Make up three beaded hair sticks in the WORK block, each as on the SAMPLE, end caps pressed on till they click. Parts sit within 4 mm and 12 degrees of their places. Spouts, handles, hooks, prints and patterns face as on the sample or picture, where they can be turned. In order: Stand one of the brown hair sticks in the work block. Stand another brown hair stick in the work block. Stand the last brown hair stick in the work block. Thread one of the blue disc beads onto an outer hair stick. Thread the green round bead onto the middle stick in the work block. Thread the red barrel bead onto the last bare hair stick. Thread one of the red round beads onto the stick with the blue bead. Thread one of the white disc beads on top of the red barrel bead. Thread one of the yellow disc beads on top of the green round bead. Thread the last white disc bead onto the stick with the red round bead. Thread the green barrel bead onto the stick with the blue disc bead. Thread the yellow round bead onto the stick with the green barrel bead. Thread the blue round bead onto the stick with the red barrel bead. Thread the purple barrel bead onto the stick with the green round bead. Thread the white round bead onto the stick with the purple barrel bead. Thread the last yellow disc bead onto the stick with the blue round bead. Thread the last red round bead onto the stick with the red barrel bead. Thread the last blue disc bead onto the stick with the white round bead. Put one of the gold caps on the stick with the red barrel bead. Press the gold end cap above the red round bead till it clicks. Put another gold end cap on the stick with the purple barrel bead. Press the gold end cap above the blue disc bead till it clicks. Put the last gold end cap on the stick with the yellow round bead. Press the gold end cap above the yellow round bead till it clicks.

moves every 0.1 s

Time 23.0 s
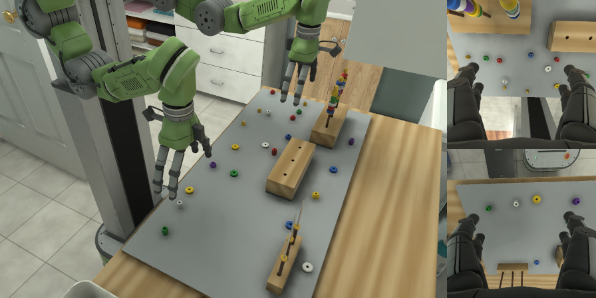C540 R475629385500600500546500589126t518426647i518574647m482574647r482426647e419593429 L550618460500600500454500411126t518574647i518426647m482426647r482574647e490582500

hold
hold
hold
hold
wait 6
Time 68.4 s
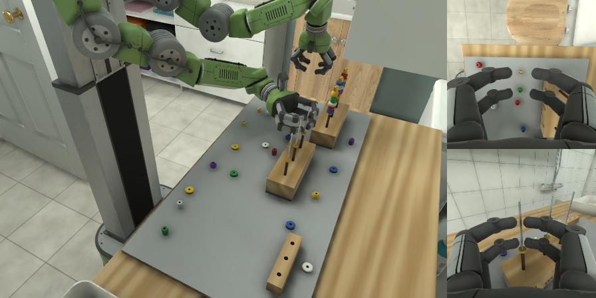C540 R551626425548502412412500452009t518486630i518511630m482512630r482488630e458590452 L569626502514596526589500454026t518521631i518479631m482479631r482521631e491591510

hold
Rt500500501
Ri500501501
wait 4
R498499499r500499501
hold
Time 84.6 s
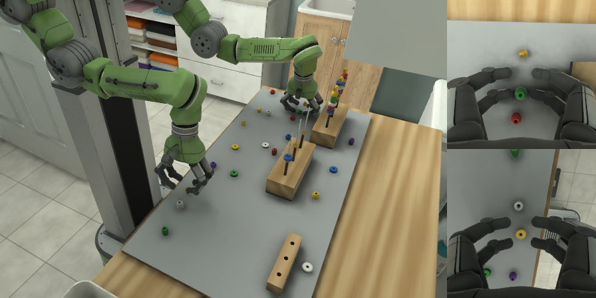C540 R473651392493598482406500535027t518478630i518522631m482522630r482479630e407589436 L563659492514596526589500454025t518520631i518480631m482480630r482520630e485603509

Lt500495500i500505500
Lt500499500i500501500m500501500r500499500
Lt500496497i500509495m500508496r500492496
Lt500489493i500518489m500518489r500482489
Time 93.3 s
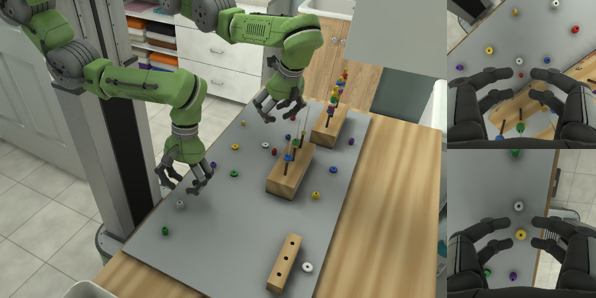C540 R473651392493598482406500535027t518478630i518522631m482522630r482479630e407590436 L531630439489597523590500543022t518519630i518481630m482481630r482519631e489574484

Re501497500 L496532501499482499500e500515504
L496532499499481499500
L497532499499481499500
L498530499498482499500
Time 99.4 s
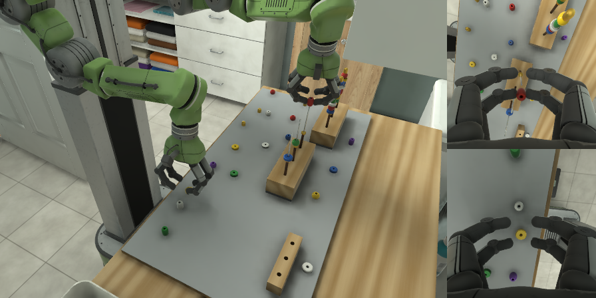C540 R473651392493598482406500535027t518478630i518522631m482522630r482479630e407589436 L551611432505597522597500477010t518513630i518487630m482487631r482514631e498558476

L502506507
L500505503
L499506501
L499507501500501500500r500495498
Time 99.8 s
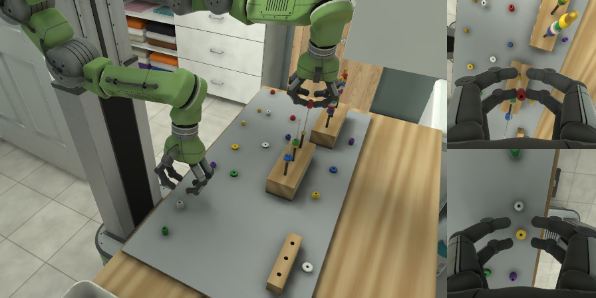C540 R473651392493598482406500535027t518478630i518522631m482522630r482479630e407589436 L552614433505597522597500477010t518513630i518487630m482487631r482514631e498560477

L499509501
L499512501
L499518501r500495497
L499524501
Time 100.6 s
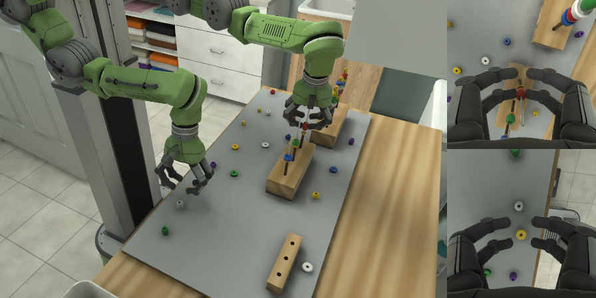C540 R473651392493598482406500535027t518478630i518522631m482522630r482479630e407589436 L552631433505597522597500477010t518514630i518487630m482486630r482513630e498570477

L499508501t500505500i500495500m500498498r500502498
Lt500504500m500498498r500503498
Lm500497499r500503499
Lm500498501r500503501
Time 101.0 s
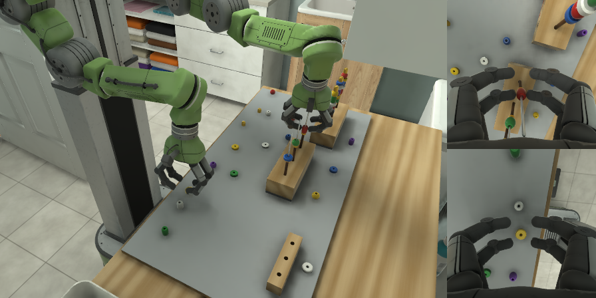C540 R473651392493598482406500535027t518478630i518522631m482522630r482479630e407589436 L551633433505597522597500477019t518518630i518483630m482484628r482516628e497571477

Lm500498502r500502502
hold
Lm500499501r500501501
hold
L499498501
L499489501
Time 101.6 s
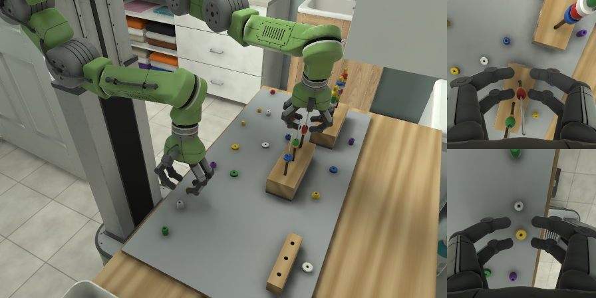C540 R473651392493598482406500535027t518478630i518522631m482522630r482479630e407589436 L551632433505597522597500477020t518518631i518482630m482482630r482518630e497571477

L500477501
L500463501e502485498
L500456505500499500500t500503500i500497500m500497500r500503500
L498471520501495500500
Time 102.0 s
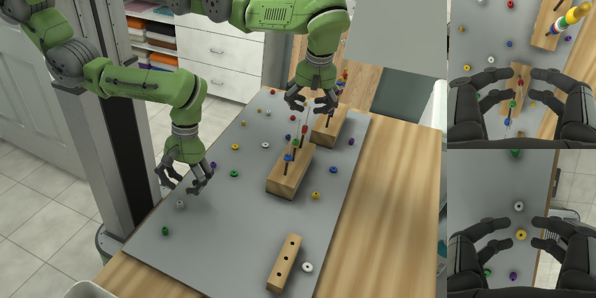C540 R473651392493598482406500535027t518478630i518522631m482522630r482479630e407589436 L552617434506598521598499478023t518520631i518481630m482481630r482519630e497565478

L494495538502489500500
L492511548502485500500
L492517551503483500500
L492520552503482501500
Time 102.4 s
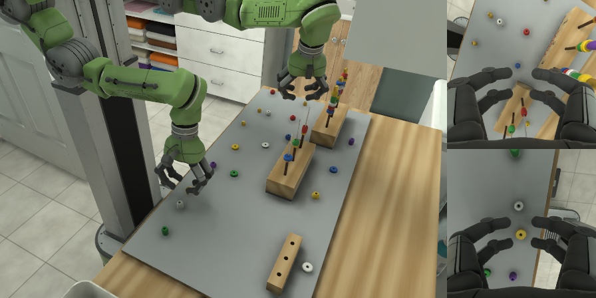C540 R473651392493598482406500535027t518478630i518522631m482522630r482479630e407589436 L549620451502597524600499497026t518521631i518479631m482479630r482521631e493569489

L492521552503482501500
L492521552503482500500
L492522551503482501500
L491521551503482501500
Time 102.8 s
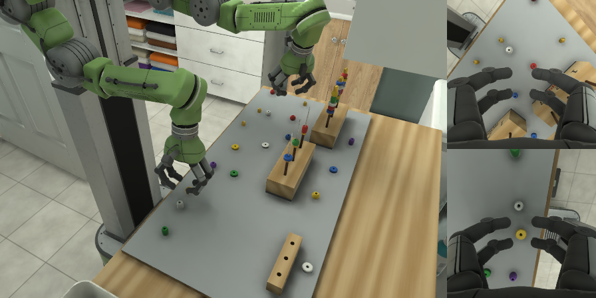C540 R473651392493598482406500535027t518478630i518522631m482522630r482479630e407589436 L545630476492596527596500527026t518521631i518479631m482479630r482521631e487576501

L491521551503482501500
L492521551503482501500
L492521550503482501500
L492520550503483501500
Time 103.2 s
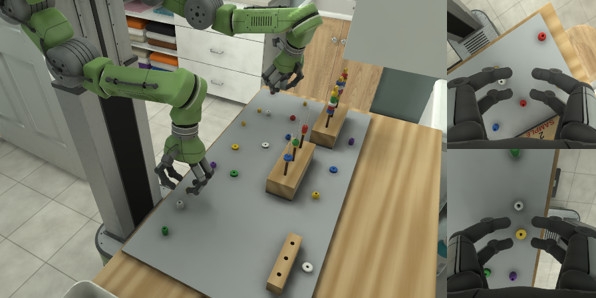C540 R473651392493598482406500535027t518478630i518522631m482522630r482479630e407589436 L541640498484595527586500552026t518521631i518479631m482479630r482521631e481582511

L492520550503483502500
L492520549503482502500
L492519547502483501500
L494515538502487501500
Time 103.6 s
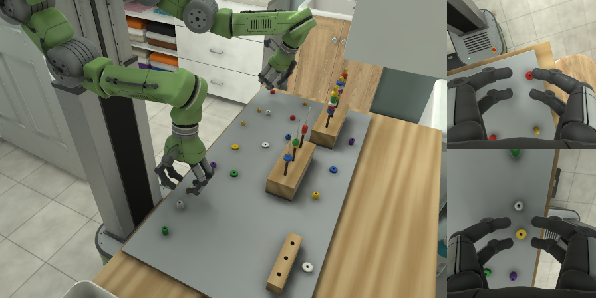C540 R473651392493598482406500535027t518478630i518522631m482522630r482479630e407589436 L538648519475594524569501572026t518521631i518479631m482479630r482521631e478586517

L495511526502491501500
L498505513501495500500
L499501504
hold
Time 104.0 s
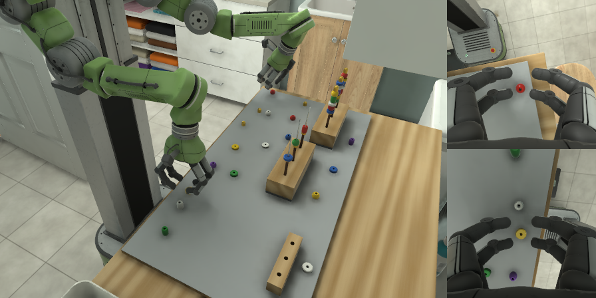C540 R473651392493598482406500535027t518478630i518522631m482522630r482479630e407589436 L537650524473593523564500576026t518521631i518479631m482479630r482521631e478588518

hold
hold
hold
L499500499
hold
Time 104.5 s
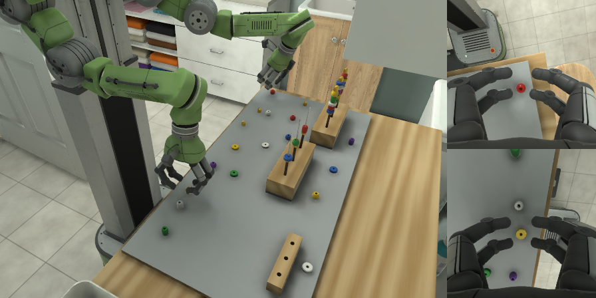C540 R473651392493598482406500535027t518478630i518522631m482522630r482479630e407589436 L537650524473593523565500576026t518521631i518479631m482479630r482521631e478588518

hold
hold
L499505500
L499511500
L499513500
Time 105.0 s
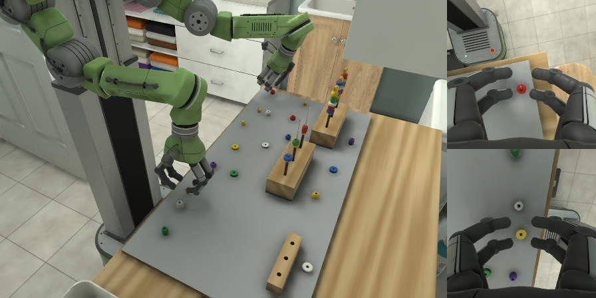C540 R473651392493598482406500535027t518478630i518522631m482522630r482479630e407589436 L537653523473593523565500576026t518521631i518479631m482479630r482521631e478589518

L499513500
L499512500
L500509501
L499505500
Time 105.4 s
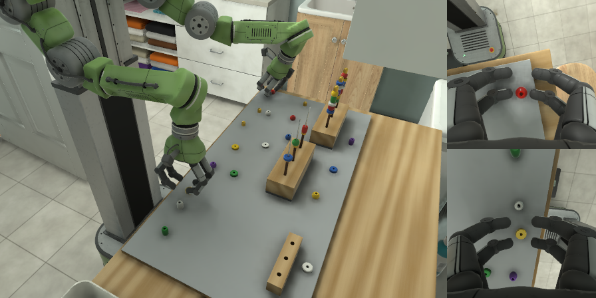C540 R473651392493598482406500535027t518478630i518522631m482522630r482479630e407589436 L538658523473593523565500576026t518521631i518479631m482479630r482521631e478592518

hold
hold
Lt500495500i500503500m500502500r500498500
Lt500494500i500505500m500504500r500495500
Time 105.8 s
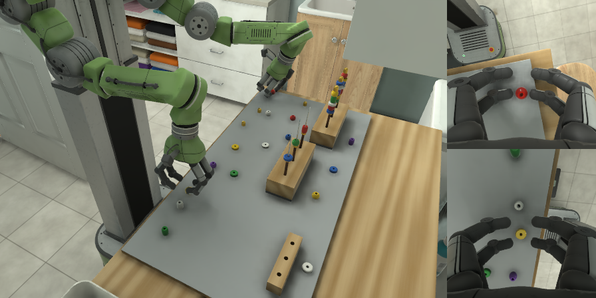C540 R473651392493598482406500535027t518478630i518522631m482522630r482479630e407589436 L537658523473593523565500576024t518520631i518480631m482480630r482521630e478592518

Lt500495500i500505500
L499500501m500504501r500496501
Lt500497497i500508496m500507497r500493497
Lt500490493i500517489m500517490r500484490
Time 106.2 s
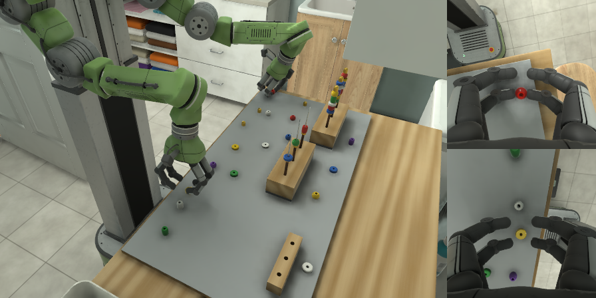C540 R473651392493598482406500535027t518478630i518522631m482522630r482479630e407589436 L537659524473593523565500576009t518513629i518488628m482485629r482515630e478592518

Lt500486491i500522485m500523485r500478485
Lt500492496i500512493m500518489r500482489
Lt500507505i500490507m500499503r500501503
Lm500498503
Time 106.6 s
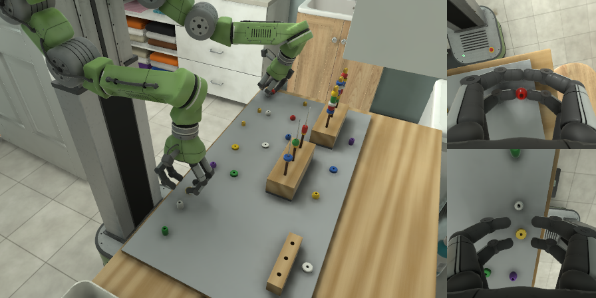C540 R473651392493598482406500535027t518478630i518522631m482522630r482479630e407589436 L537659524473593523565500576003t518511628i518492627m482485630r482515630e478592518

Lt500506504m500499503
L498499500r500500501
L498493498
L499486495
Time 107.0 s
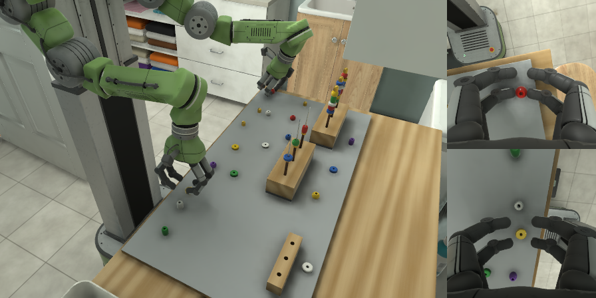C540 R473651392493598482406500535027t518478630i518522631m482522630r482479630e407589436 L537656523473593523565500576013t518515631i518486631m482484632r482516632e478592518

L499482488500502500500m500501499r500499500
L498481479500504500500r500498499
L497477468500508500500m500502499
L498473459500513500500m500502499
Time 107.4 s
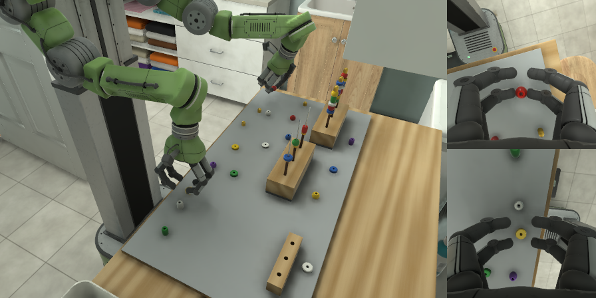C540 R473651392493598482406500535027t518478630i518522631m482522630r482479630e407589436 L537647512476594526572499570013t518515631i518486631m482484632r482516632e478588516

L498470454500515501500r500498499
L498470453500515501500m500502498
L498470453500515500500
L498470453499515500500r500497498
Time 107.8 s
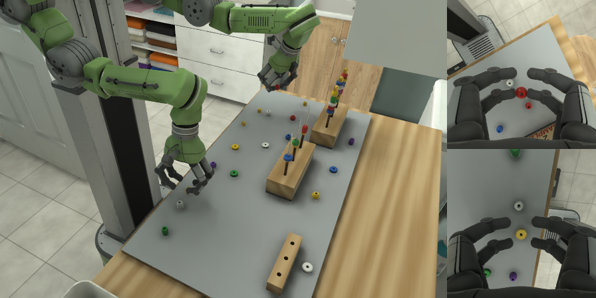C540 R473651392493598482406500535027t518478630i518522631m482522630r482479630e407589436 L537634491482593531586499551013t518515631i518486631m482485631r482516631e480579510

L498470453499515500500
L498470453500515500500m500502499
L498472452500515501500
L498474451499515501500m500503499
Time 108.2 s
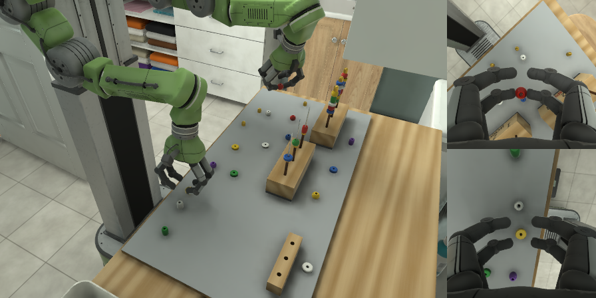C540 R473651392493598482406500535027t518478630i518522631m482522630r482479630e407589436 L537622470489593535595500530013t518515631i518486631m482484631r482515631e484569500

L499477450499515500500r500497499
L498480449499515500500
L498482448499515500500
L498484448499514500500
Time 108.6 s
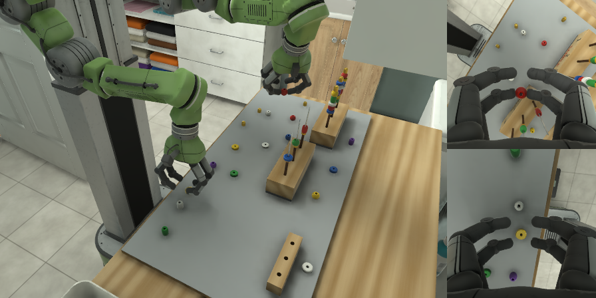C540 R473651392493598482406500535027t518478630i518522631m482522630r482479630e407589436 L536613447497593537600500508013t518515631i518486631m482484631r482515631e489561486

L498486447499514500500m500503499
L498488447499515500500
L498489446499515499500m500504499
L499489447499515499500
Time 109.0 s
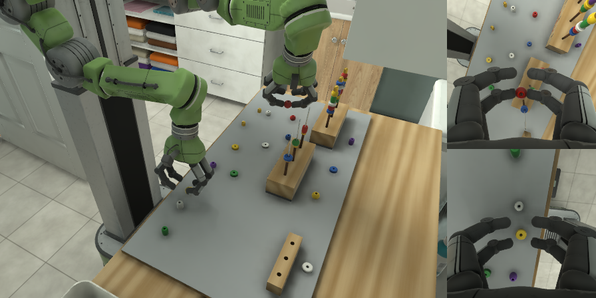C540 R473651392493598482406500535027t518478630i518522631m482522630r482479630e407589436 L536608423505593537599500486013t518515631i518486631m482485631r482515631e492555469

L499491447498515500500m500504498
L499495449498514500500r500496498
L500502462498511499500
L500508476498508499500
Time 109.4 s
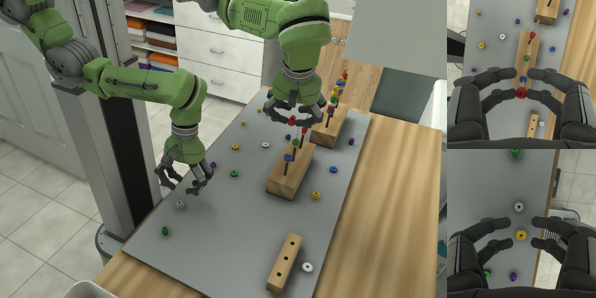C540 R473651392493598482406500535027t518478630i518522631m482522630r482479630e407589436 L536607404511593535595501467013t518515631i518486631m482485631r482515631e494551452

L500507490
L501503499
hold
hold
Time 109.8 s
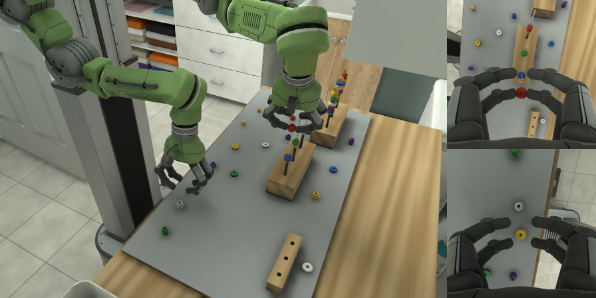C540 R473651392493598482406500535027t518478630i518522631m482522630r482479630e407589436 L536609402512593534594500466013t518515631i518486631m482485631r482515631e494552450

hold
hold
L500500502500501500500
hold
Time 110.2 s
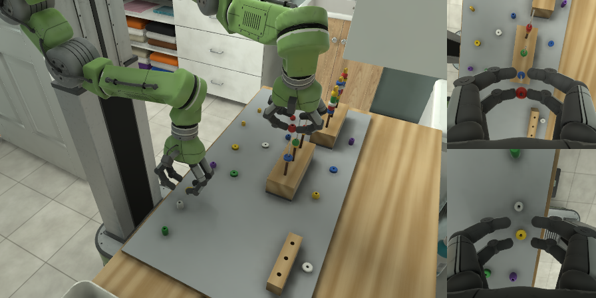C540 R473651392493598482406500535027t518478630i518522631m482522630r482479630e407589436 L536609402513593534594500465013t518515631i518486631m482485631r482515631e494552450

hold
L501502507
L503505511r500495498
L503507511
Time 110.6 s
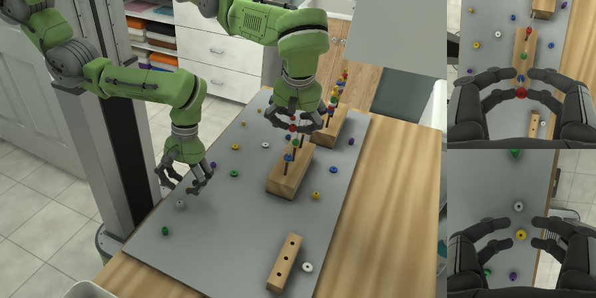C540 R473651392493598482406500535027t518478630i518522631m482522630r482479630e407589436 L537611404513593534594500465013t518515631i518486631m482485631r482515631e494554452

L502506509
L501506506
L500506503
L499506501
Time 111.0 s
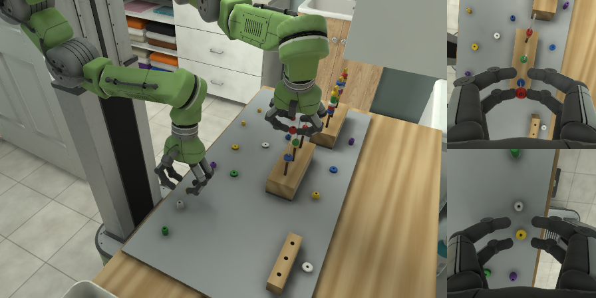C540 R473651392493598482406500535027t518478630i518522631m482522630r482479630e407589436 L538614406513593534594500465013t518515631i518486631m482485631r482515631e494557453

L499507501
L499514501
L499521502
L500524502
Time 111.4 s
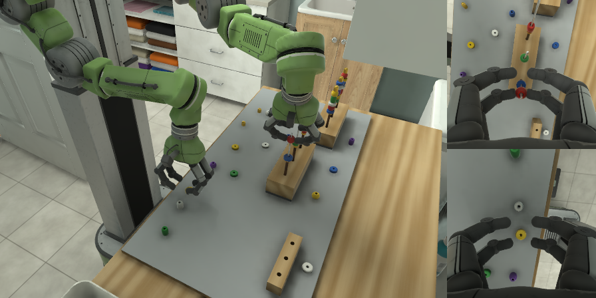C540 R473651392493598482406500535027t518478630i518522631m482522630r482479630e407589436 L538621406513593534594500465013t518515631i518486631m482485631r482515631e494561453

L500525502e501508501
Re501498500 L499522502e501507500
L499517501t500503500i500497500m500501499r500498498
L500510501t500505500i500494500m500498499r500502498
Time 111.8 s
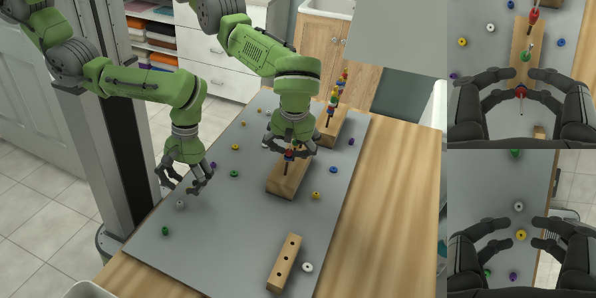C540 R473651392493598482406500535027t518478630i518522631m482522630r482479630e407588436 L538630406513593534594500465016t518517631i518484631m482484631r482515630e494564453

Lm500497499r500503498
L499499502m500497499r500503499
Lr500503501
Lm500498501
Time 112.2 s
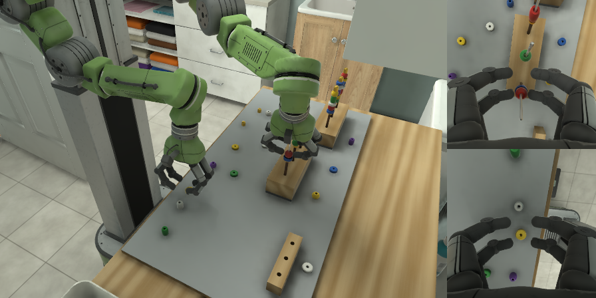C540 R473651392493598482406500535027t518478630i518522631m482522630r482479630e407588436 L537630406513593534594500465024t518520631i518480631m482481630r482519629e494565453

hold
Lr500501501
hold
hold
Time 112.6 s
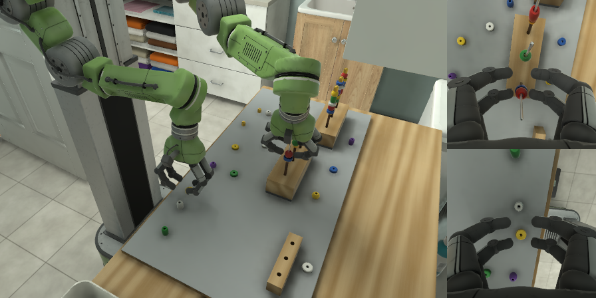C540 R473651392493598482406500535027t518478630i518522631m482522630r482479630e407588436 L538630406513593534594500465024t518520631i518480631m482480631r482520630e494565453

hold
hold
L499498502
hold
hold
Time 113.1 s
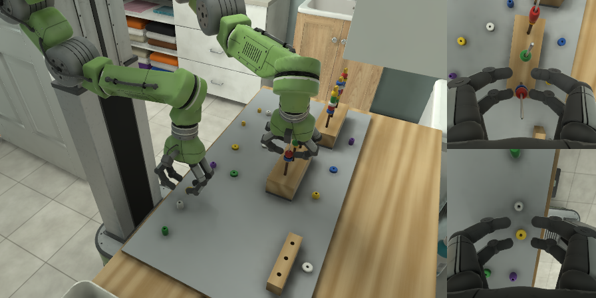C540 R473651392493598482406500535027t518478630i518522631m482522630r482479630e407588436 L537630406513593534594500465024t518520631i518480631m482480631r482520631e494565453

hold
L499488502
L499476502t500502500i500498500m500498500r500502500
L499462502
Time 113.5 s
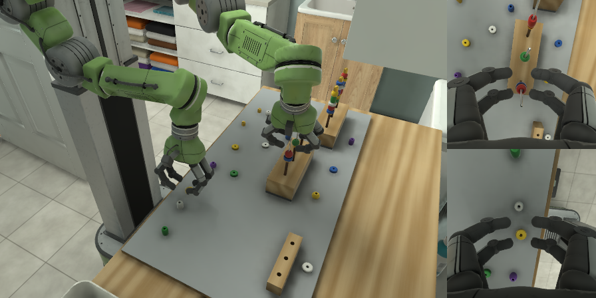C540 R473651392493598482406500535027t518478630i518522631m482522630r482479630e407588436 L537623406513593534594500465026t518521631i518479631m482479631r482521631e494563454

L499453504500499500500r500502500
L497454515499496501500
L494466529498492501500
L492488542497491501500
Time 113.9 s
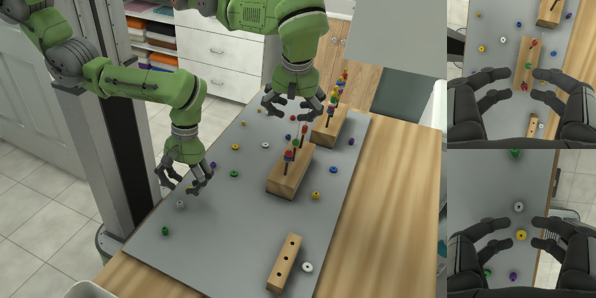C540 R473651392493598483406500535027t518478630i518522631m482522630r482479630e407588436 L536607413510595531596499472028t518522631i518478631m482478631r482522631e493556459

L490507550497491502500
L489519553497490502500
L490524551498490501500e486521544
L490531547498491501500e486520541
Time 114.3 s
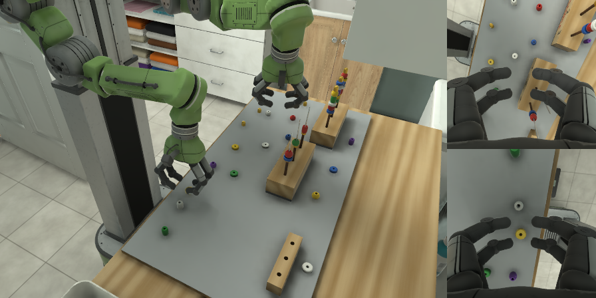C540 R473651392493598483406500535027t518478630i518522631m482522630r482479630e407588436 L531615435505596526599499485028t518522631i518478631m482478631r482522631e487565479

Re501506500 L491536541498491501500e492510521
L492543534498491501500
L494548526496491500500
L495552517496491500500
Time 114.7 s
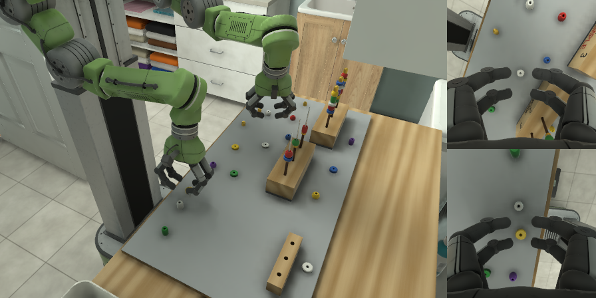C540 R473651392493598482406500535027t518478630i518522631m482522630r482479630e407589436 L528635447501597522600500499028t518522631i518478631m482478631r482522631e481575493

L497550509497491500500
L498541504498493500500
L498529501498495500500
L499514500
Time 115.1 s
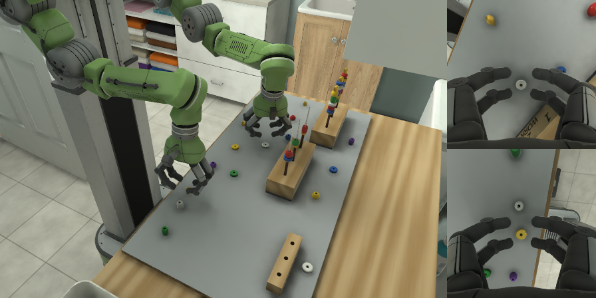C540 R473651392493598482406500535027t518478630i518522631m482522630r482479630e407589436 L528651449498598520600500508028t518522631i518478631m482478631r482522631e480586496

Le498518502
L499499501
hold
Le499507501
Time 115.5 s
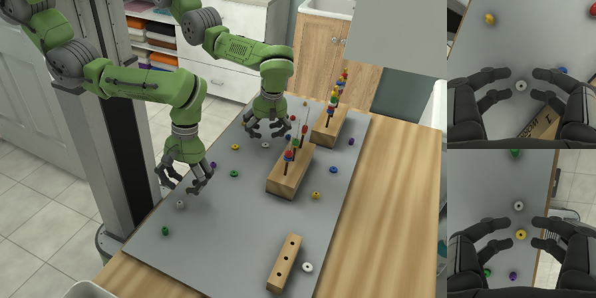C540 R473651392493598482406500535027t518478630i518522631m482522630r482479630e407589436 L527651449498598519600500508028t518522631i518478631m482478631r482522631e480589496

Le499507501
hold
hold
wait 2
L499500500
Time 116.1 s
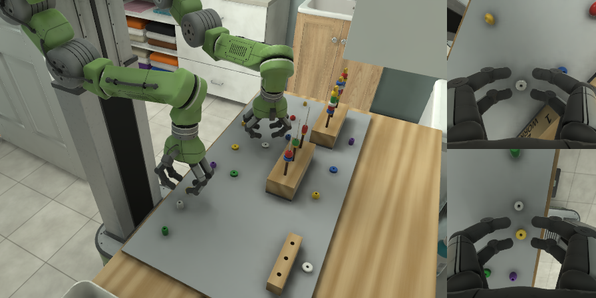C540 R473651392493598482406500535027t518478630i518522631m482522630r482479630e407589436 L528651449498598519600500508028t518522631i518478631m482478631r482522631e480590496

hold
hold
hold
L499506501
L500512501
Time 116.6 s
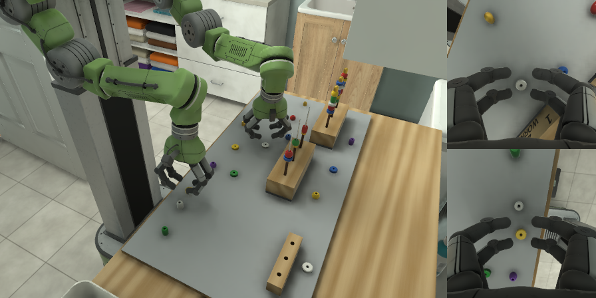C540 R473651392493598482406500535027t518478630i518522631m482522630r482479630e407589436 L527652448498598519600500508028t518522631i518478631m482478631r482522631e480591496

L500514500
L500513500
L500512501
L499510501
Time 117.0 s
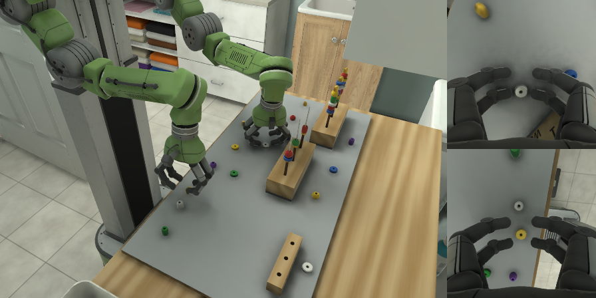C540 R473651392493598482406500535027t518478630i518522631m482522630r482479630e407589436 L528658448498598520600500508028t518522631i518478631m482478631r482522631e480593496

L499506501
L499502501
Lm500499501
L499501501500500500500t500496500i500503500m500502501r500498501
